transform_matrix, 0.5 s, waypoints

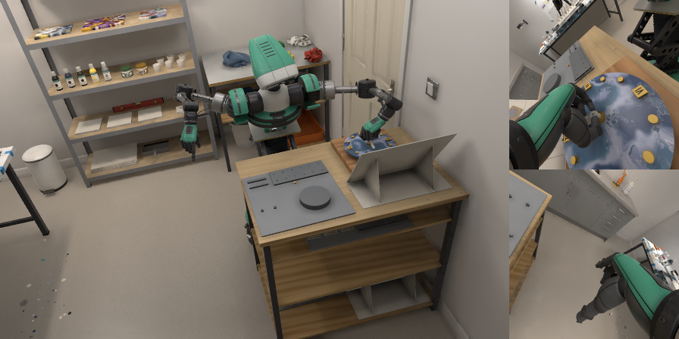R 400 -476 178, -1 -1 -100, 94 -35 0, 70, tips 15 -12 123, 16 102 125, 6 44 74, -10 40 66, -22 39 60. L 485 376 85, -1 -1 -100, 1 100 -1, 4, tips 18 -33 106, 18 -59 108, 6 -44 66, -10 -42 59, -21 -41 53. Base. Camera 2096 -413 1246, -80 10 -59, 21 97 -12
right matrix: 0.345 0.938 -0.007 0.400 0.938 -0.345 -0.010 -0.476 -0.012 -0.003 -1.000 0.178; gripper: 0.070; thumb: 0.015 -0.012 0.123; index: 0.016 0.102 0.125; middle: 0.006 0.044 0.074; ring: -0.010 0.040 0.066; little: -0.022 0.039 0.060
left matrix: -1.000 0.005 -0.010 0.485 0.005 1.000 -0.007 0.376 0.010 -0.007 -1.000 0.085; gripper: 0.004; thumb: 0.018 -0.033 0.106; index: 0.018 -0.059 0.108; middle: 0.006 -0.044 0.066; ring: -0.010 -0.042 0.059; little: -0.021 -0.041 0.053
base: 0.000 0.000 0.000

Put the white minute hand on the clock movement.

right matrix: 0.345 0.939 -0.007 0.400 0.938 -0.345 -0.010 -0.476 -0.012 -0.003 -1.000 0.178; thumb: 0.016 -0.012 0.123; index: 0.015 0.105 0.124; little: -0.021 0.039 0.060
left matrix: -1.000 0.006 -0.011 0.486 0.006 1.000 -0.006 0.376 0.011 -0.006 -1.000 0.083; gripper: 0.000; thumb: 0.018 -0.037 0.104; index: 0.019 -0.053 0.105; middle: 0.006 -0.045 0.064; ring: -0.010 -0.043 0.058; little: -0.022 -0.042 0.052
